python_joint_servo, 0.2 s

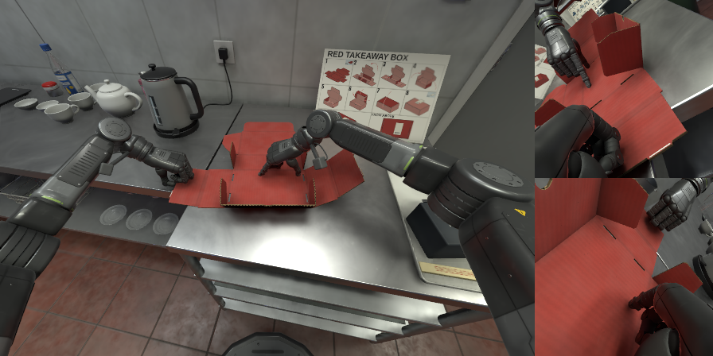R joints 90 23 -85 68 104 -57 -56, 608 -33 812, 18 -1 -98, 1 100 -1, 75, tips 15 -14 121, 15 108 123, 6 44 74, -10 40 66, -21 39 60. L joints 68 41 -46 62 103 -89 -78, 566 265 801, 1 -14 -99, 1 99 -14, 8, tips 16 -16 107, 20 -35 72, 6 -44 74, -10 -40 66, -22 -39 60. Torso joints 192. Base. Head 0 38. Camera 151 1 1275, 69 0 -73, 1 -100 0
right.servo_j([1.563, 0.407, -1.478, 1.189, 1.815, -0.996, -0.970])
right.gripper.move(0.075)
right.move_thumb(0.015, -0.014, 0.121)
right.move_index(0.015, 0.108, 0.123)
right.move_middle(0.006, 0.044, 0.074)
right.move_ring(-0.010, 0.040, 0.066)
right.move_little(-0.021, 0.039, 0.060)
left.servo_j([1.189, 0.718, -0.797, 1.079, 1.805, -1.551, -1.363])
left.gripper.move(0.008)
left.move_thumb(0.016, -0.016, 0.107)
left.move_index(0.020, -0.035, 0.072)
left.move_middle(0.006, -0.044, 0.074)
left.move_ring(-0.010, -0.040, 0.066)
left.move_little(-0.022, -0.039, 0.060)
torso.move(0.192)
base.move(0.000, 0.000, 0.000)
head.move(0.006, 0.665)

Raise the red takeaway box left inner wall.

right.servo_j([1.533, 0.407, -1.475, 1.175, 1.825, -0.985, -0.998])
right.gripper.move(0.060)
right.move_thumb(0.019, -0.008, 0.123)
right.move_index(0.017, 0.111, 0.121)
right.move_ring(-0.010, 0.040, 0.065)
right.move_little(-0.021, 0.039, 0.059)
left.servo_j([1.191, 0.713, -0.798, 1.076, 1.803, -1.550, -1.361])
left.move_thumb(0.016, -0.016, 0.106)
left.move_index(0.020, -0.036, 0.072)
left.move_middle(0.006, -0.044, 0.075)
left.move_little(-0.021, -0.039, 0.060)
torso.move(0.191)
